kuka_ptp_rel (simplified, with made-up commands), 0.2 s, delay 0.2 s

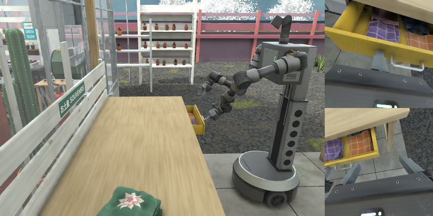R joints 23 -9 19 102 -70 -94 -129, 594 -223 847, 53 3 -85, 0 -100 -4, 110. L joints 74 2 -137 79 -24 -59 -20, 624 86 730, 80 0 -60, 0 -100 0, 0. Torso joints 747. Base. Camera 1022 1750 1486, -4 -93 -36, -100 4 0

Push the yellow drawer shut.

R: PTP_REL {A1 0.08, A2 -0.21, A3 0.21, A4 0.08, A5 -0.04, A6 -0.22, A7 -0.21}
L: PTP_REL {A1 -1.15, A2 0.50, A3 2.47, A4 -4.16, A5 2.29, A6 2.89, A7 -5.13}
